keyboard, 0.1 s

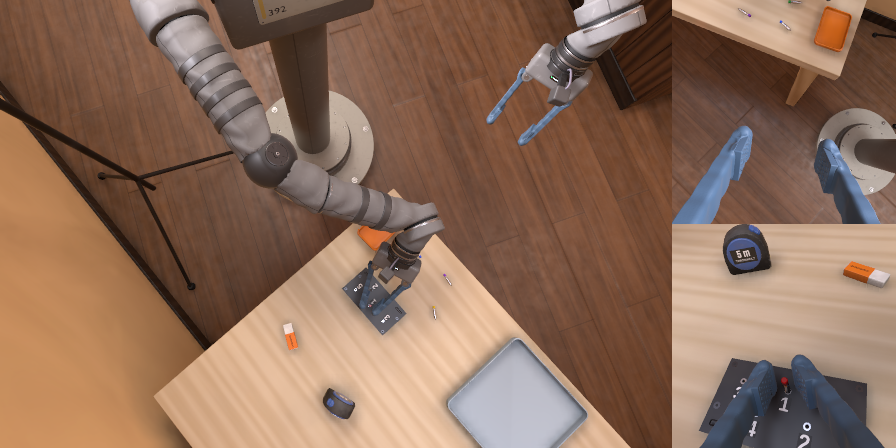R 84 1011 -39, -37 62 -69, -88 0 47, 16. L 354 807 325, -25 91 -34, -80 0 59, 60. Camera 1053, 0 99 15, 100 0 0

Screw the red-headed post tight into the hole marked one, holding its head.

R> z3
